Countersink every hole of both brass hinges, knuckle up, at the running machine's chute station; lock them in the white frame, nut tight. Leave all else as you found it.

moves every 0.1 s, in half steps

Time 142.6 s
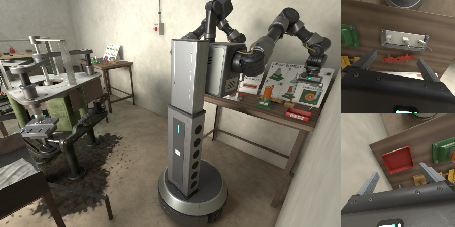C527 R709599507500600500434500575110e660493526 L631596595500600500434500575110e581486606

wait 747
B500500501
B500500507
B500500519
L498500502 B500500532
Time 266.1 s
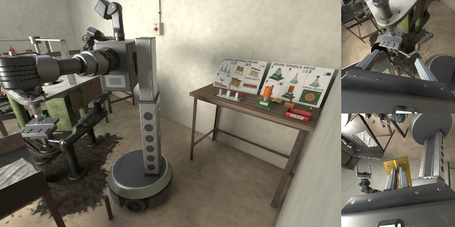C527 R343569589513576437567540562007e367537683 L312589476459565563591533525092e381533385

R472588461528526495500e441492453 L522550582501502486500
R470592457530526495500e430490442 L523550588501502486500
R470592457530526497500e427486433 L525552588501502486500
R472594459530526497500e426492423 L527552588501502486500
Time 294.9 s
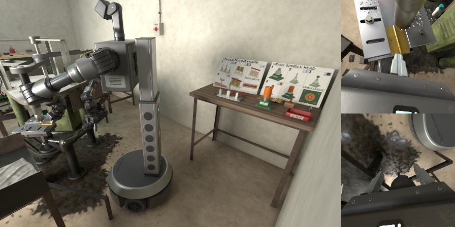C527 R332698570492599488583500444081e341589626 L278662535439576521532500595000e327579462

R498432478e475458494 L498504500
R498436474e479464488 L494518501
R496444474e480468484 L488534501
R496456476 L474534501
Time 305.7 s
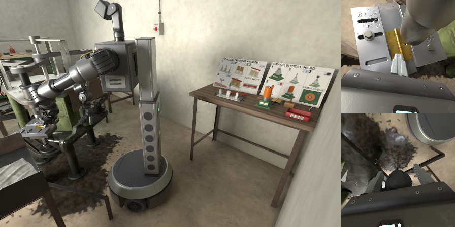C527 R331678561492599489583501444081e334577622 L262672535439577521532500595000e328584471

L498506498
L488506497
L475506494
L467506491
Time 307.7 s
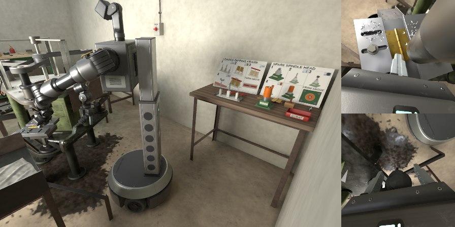C527 R331678561492599489583501445081e334577622 L252672533439576521532500595000e328584476

hold
hold
L498494496
L502484496
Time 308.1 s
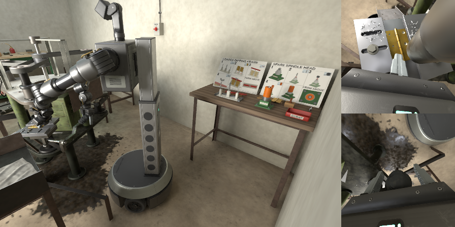C527 R331678561492599489583501445081e334577622 L252672533439576521532500595000e327584476

L522482502e492480479
L553488505
L579492508
L593492509
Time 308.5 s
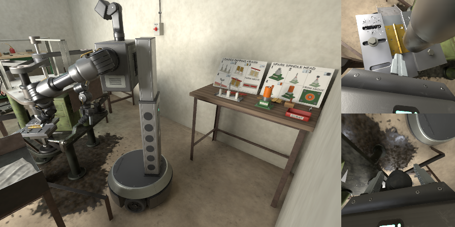C527 R331678561492599489583501445081e334577622 L259669533439576520532500595000e326581470

L591492509
L579490508
L553478505
L528466501
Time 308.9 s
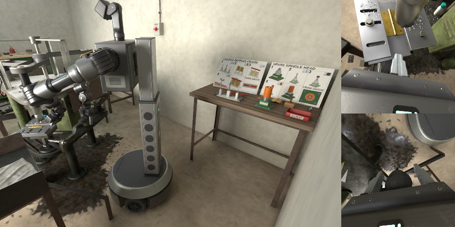C527 R331678561492599489583501445081e334577622 L276666535439576521532500595000e327581463

L508472501
L502488500
hold
hold
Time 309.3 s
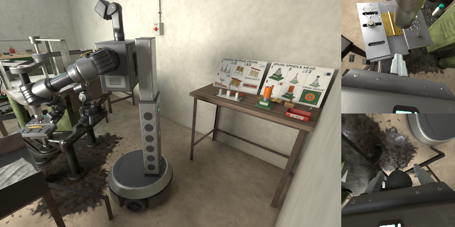C527 R331678561492599489583501445081e334577622 L278663535439577521532500595000e327579462

hold
hold
hold
hold
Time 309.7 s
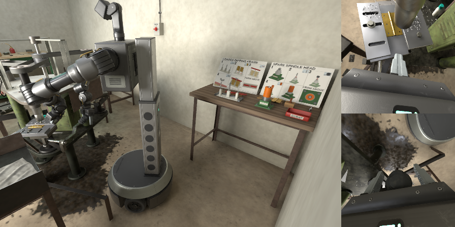C527 R331678561492599489583501445081e334577622 L277663535439577521532500595000e327579462

hold
hold
hold
hold
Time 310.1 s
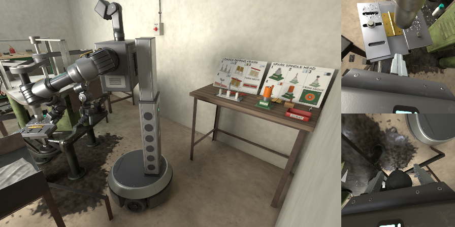C527 R331678561492599489583501445081e334577622 L277663535439577521532500595000e327579462

hold
hold
hold
R501510506
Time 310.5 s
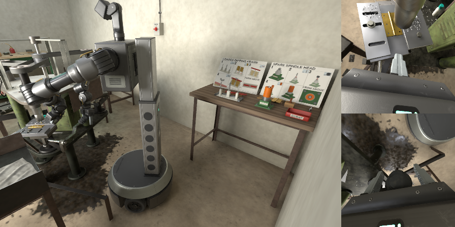C527 R331678561492599489583501445081e334577622 L277663535439577521532500595000e327579462

R503524514
R506542524
R507562533
R507574533
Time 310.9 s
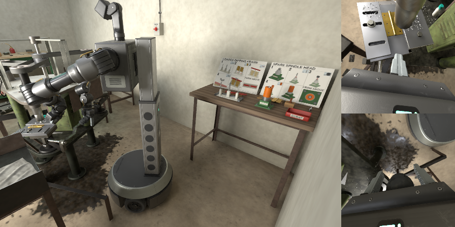C527 R331684564492599489583501444081e336581624 L278662535439576521532500595000e327579462

R507578531e523542512
R504576526e522540504
R504570520e522538500
R503564514e522538496
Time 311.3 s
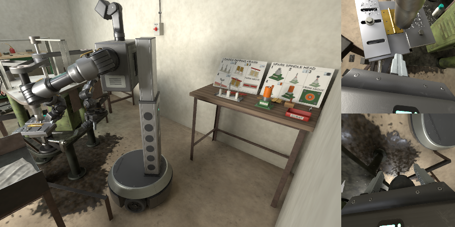C527 R332695569492599489583500445081e340588625 L278662535439576521532500595000e327579462

R503556512
R503542508
R500530504
R500522502
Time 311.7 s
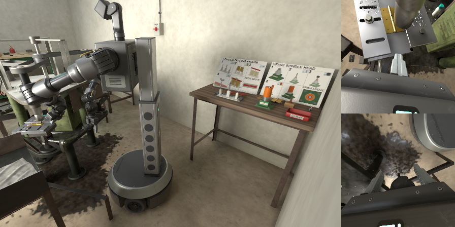C527 R332704570492599488583500445081e343592625 L278663535439576521532500595000e327579462

R500520502
R500522502
R500522502
R500522502
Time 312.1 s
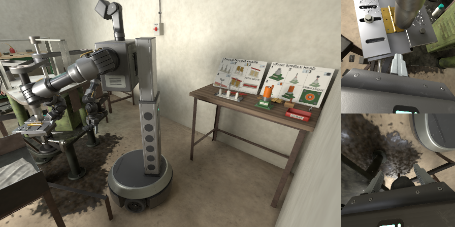C527 R332706571492599488583500445081e344594624 L278662535439576521532500595000e327579462

R502522502
R502524502
R502526502
R502528502
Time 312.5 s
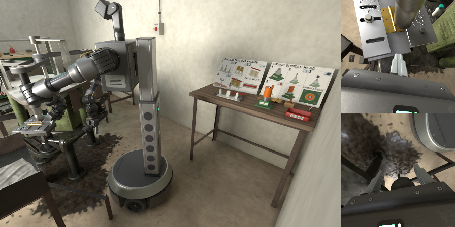C527 R332708571492599488583500445081e344595624 L278662535439576521532500595000e327579462

R502528502
R502526502
hold
hold
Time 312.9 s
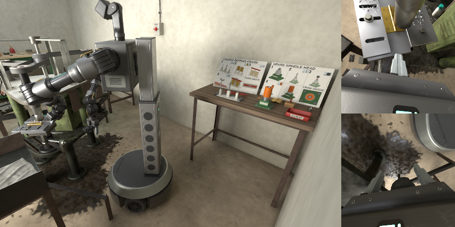C527 R332709571492599488583500445081e345596623 L278662535439576521532500595000e327579462

hold
hold
hold
hold
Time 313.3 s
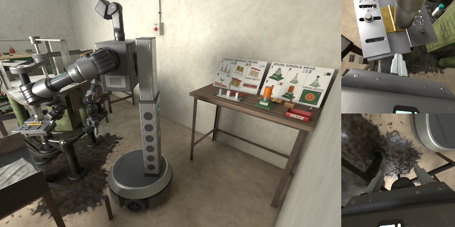C527 R332709571492599488583500445081e345596623 L278662535439576521532500595000e327579462

hold
hold
R502508502
R502498502
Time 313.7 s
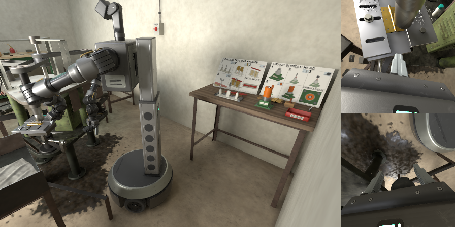C527 R333709571492599488583500444081e345596624 L278662535439576521532500595000e327579462

R500486500
R500472496e486480501
R499452492e480468504
R499438488e476460506
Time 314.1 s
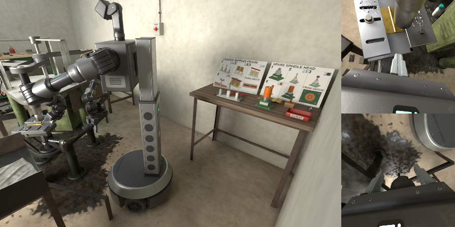C527 R332704570492599488583500444081e342591625 L278662535439576521532500595000e327579462

R496432482
R496432478 L500504500
R496436476 L494518501
R496444474 L488534501
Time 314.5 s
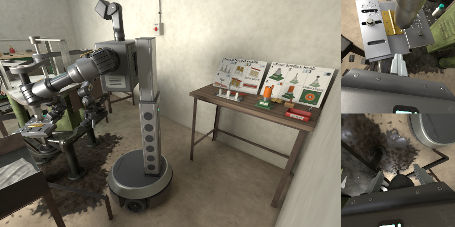C527 R332687566491599488583501444081e338583626 L277663535439576521532500595000e327580462

R496456478 L470532501
R496468480e484474481 L452518499
R497478486e488480483 L427508495
R497480488 L415506492
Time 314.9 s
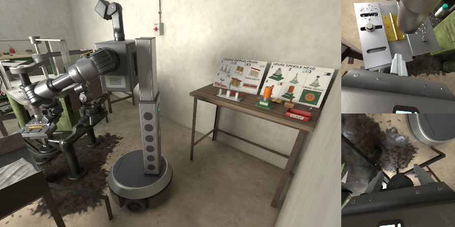C527 R331679562492599489583501444081e334577623 L268668534439577520532500595000e327581467

R499472492 L417506492
R500454498 L431504493
R502430504 L453508496
R503412510500498500500 L476512498
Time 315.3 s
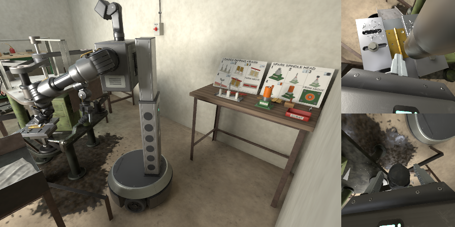C527 R331670561492599489583501444081e333572624 L254669533439577521532500595000e327582474

R504406526500492500500e487428531 L490518499
R504414544500486498500e494426547 L496518498
R506434566500476498500 L498514500
R508456582500468500500 L502510500
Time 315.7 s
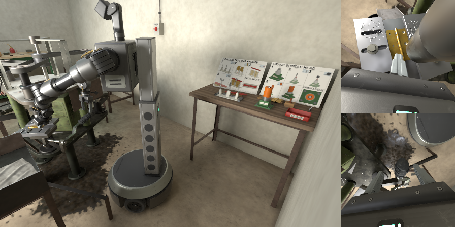C527 R332654567493599488587500450081e332559633 L253672533439576521532500595000e328584477

R506476588502466500500 L516510500
R504484580502468498500 L534510503
R504488562500476498500 L551510503
R504490544500482500500 L557510505
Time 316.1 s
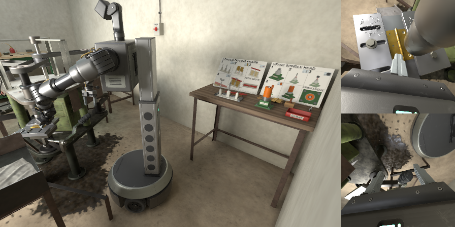C527 R333649585496599487596500472081e338554649 L257672534438576521532500595000e328584473

R502496524 L559510504
L557510507
L553510503
L545510504
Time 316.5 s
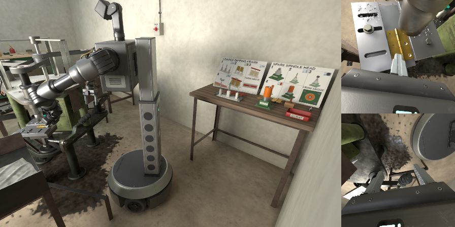C527 R333648588496599487597501476081e339553652 L268672535438576521532500595000e328584468

L530510501
L514508501
L496496498e494488503
L482484498
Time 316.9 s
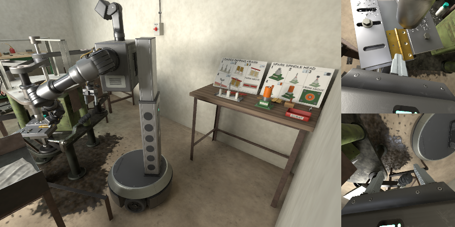C527 R333648588496599487597501476081e339553652 L271672535439576521532500595000e328584467

L455482494
L437490494
L441502494
L462510498
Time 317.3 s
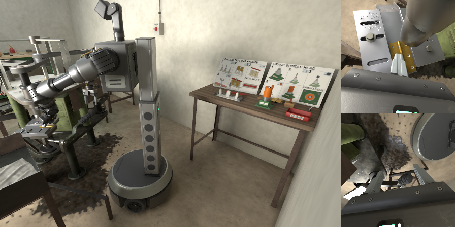C527 R333648588496599487597501476081e339553652 L260670534439577521532500595000e327582471

L482516498
L492518499
L498512498
hold
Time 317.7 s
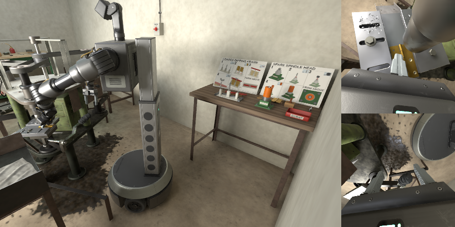C527 R334648588496599487597501476081e339553652 L258672534439576521532500595000e327583473

hold
hold
hold
hold
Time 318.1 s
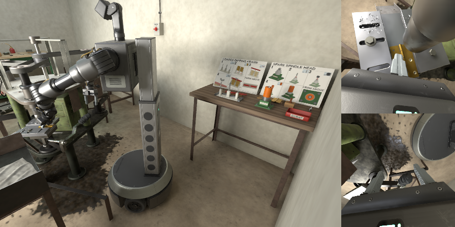C527 R333648588496599487597501476081e339553652 L258672534439576521532500595000e327583473

hold
hold
hold
hold
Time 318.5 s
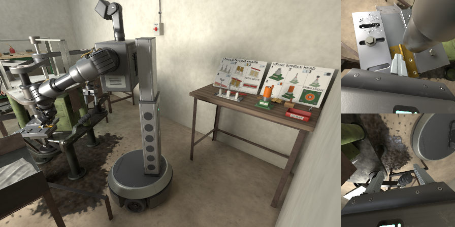C527 R333648588496599487597501476081e339553652 L258672534439576521532500595000e327583473

hold
hold
hold
hold
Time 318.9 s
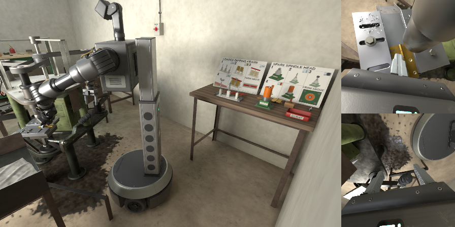C527 R333648588496599487597501476081e339553652 L258672534439576521532500595000e327583473

hold
hold
hold
L512510499
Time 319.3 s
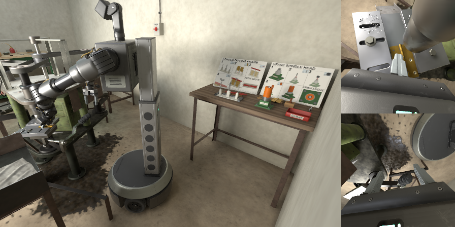C527 R333648588496599487597501476081e339553652 L258672534439576521532500595000e327583473

L524510500
L538510502
L542510502
L540510502
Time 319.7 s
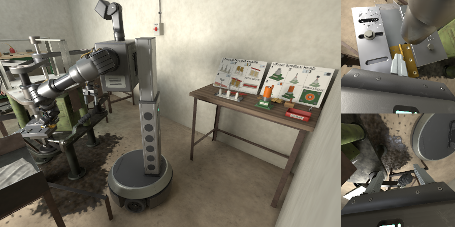C527 R333648588496599487597501476081e339553652 L263672534438576521532500595000e328584470

L534510501
L522510502
L512510501
hold
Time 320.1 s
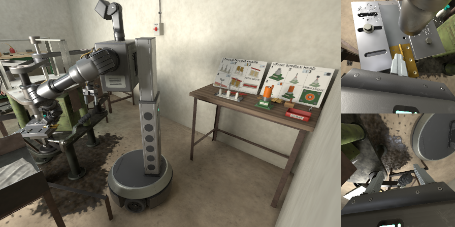C527 R333648588496599487597501476081e339553652 L267672535438576521532500595000e328584468

hold
hold
hold
hold
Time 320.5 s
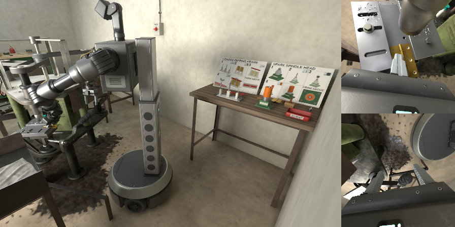C527 R333648588496599487597501476081e339553652 L267672535438576521532500595000e328584468

hold
hold
hold
hold
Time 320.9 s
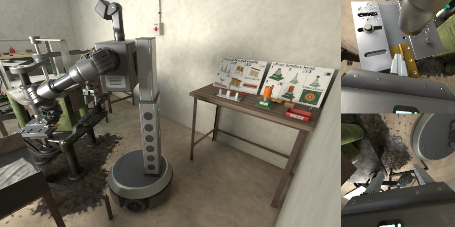C527 R333648588496599487597501476081e339553652 L267672535438576521532500595000e328584468

hold
hold
hold
hold
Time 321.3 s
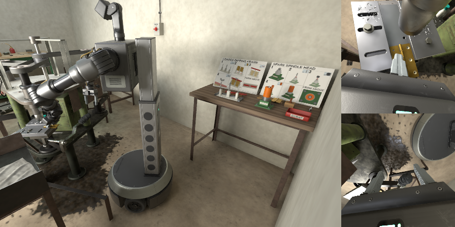C527 R333648588496599487597501476081e339553652 L267672535438576521532500595000e328584468

hold
hold
hold
hold
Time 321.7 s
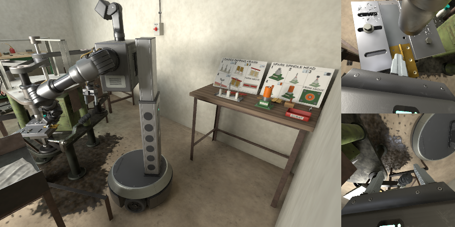C527 R333648588496599487597501476081e339553652 L267672535438576521532500595000e328584468

hold
L512494499500502498500
L524478494500504498500
L544462482500514498500
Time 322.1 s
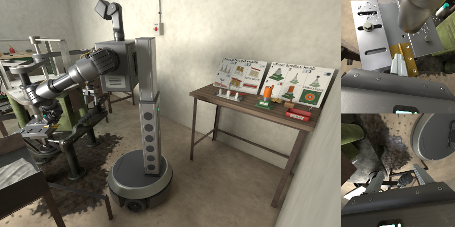C527 R333649588496599487597500476081e339553652 L269670534439576521533500594000e328583466

R500498498 L565454466500524500540
R495500490498506502500 L580454456500530500540
R488500479496514502500 L586454454500532500540
R479502466494524505500e488504477 L588454453500534498540
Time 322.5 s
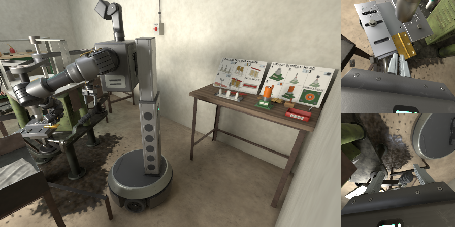C527 R332648586495599486596501472081e339554651 L284661527444576532549500587013e328575448

R470500455493530507500 L588452457500534498540e517452410
R465500447491534509500 L585452464500536500540e520454418
R465500445491538509500 L584454472502538500536e523460427
R465502445491538509500 L582456480502540500500e526466433
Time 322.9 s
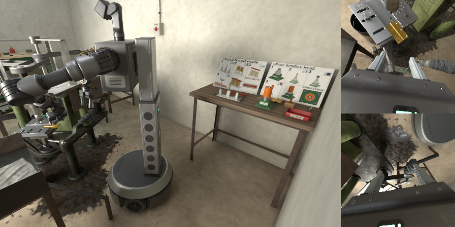C527 R326649576486597482587503451081e336555644 L300652520453576544569500573071e332566432

R465500445491538509500 L579456484502540500500e524464439
R465500447491538509500 L579456486502540502500
R463500447491538509500 L577456487502540502500
R463500447491538509500 L579456484502540500500
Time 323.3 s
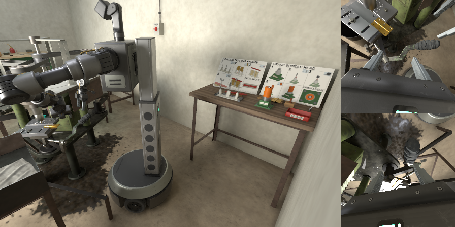C527 R319649566476595482571504430081e332558635 L316643517466575556585500552078e337560421

R463500447491538509500 L579456484502540500500
R465500447491538509500 L575458485502538500500
R463502449491538511500 L569462485502534500500e521468470
R459506450491538511500 L555470489502528500500
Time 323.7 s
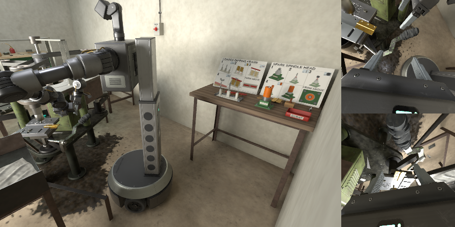C527 R311649555466592483550503413081e330562624 L331635514481575564596500529078e342554412

R451512450491538509500 L539480492502520500500
R437526452493538507500e495520428 L520488496
R424540457497536506500
R416550462499532506500 L500500500
